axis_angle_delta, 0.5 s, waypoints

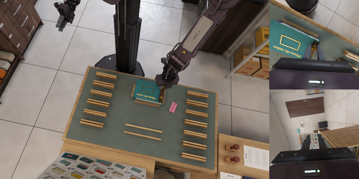R 288 -160 158, 90 41 -14, -15 0 -99, 26. L 145 494 72, 0 0 -100, -76 65 0, 19. Base. Camera 604 609 988, -34 -22 -91, -65 76 6

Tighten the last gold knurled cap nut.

right position: 0.0 0.0 0.0; rotation: 0.74 0.67 0.02 0.1
left position: 0.0 0.0 0.0; rotation: 0.00 0.00 -1.00 62.2; gripper: 0.0
base: 0.0 0.0 0.0
